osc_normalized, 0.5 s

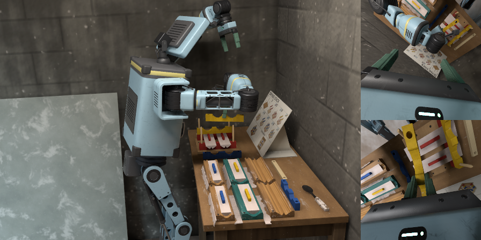R 356 -40 212, -17 8 -98, 49 87 -1, 20. L 383 -82 589, 14 -25 -96, -13 96 -26, 110. Base. Camera -462 -1904 877, 27 91 -32, 95 -30 -5

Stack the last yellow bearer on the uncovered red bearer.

[-0.261, -0.045, -0.004, 0.017, -0.008, 0.338, 1.00, 0.000, 0.000, 0.000, 0.000, 0.000, 0.000, -1.00, 0.000, 0.000, 0.000]
